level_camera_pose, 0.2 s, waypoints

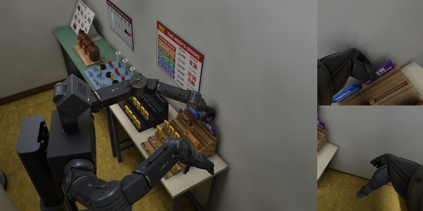R 157 938 662, 0 100 0, 98 0 19, 81, tips 13 -10 103, 18 89 104, 3 90 105, -11 90 102, -24 88 86. L 283 1116 1111, 7 99 -12, -86 0 -52, 11, tips 12 -23 104, 13 -56 105, 5 -37 62, -9 -34 56, -18 -33 50. Base. Camera 1344, 0 67 74, 100 0 0
R539734415500600500598500519081t500500500i500500500m500500500r500500500l500500500 L571779528507599488414500448011t500500500i500500500m500500500r500500500l500500500 B500500500

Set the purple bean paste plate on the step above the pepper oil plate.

L571781528m500500499l499500499
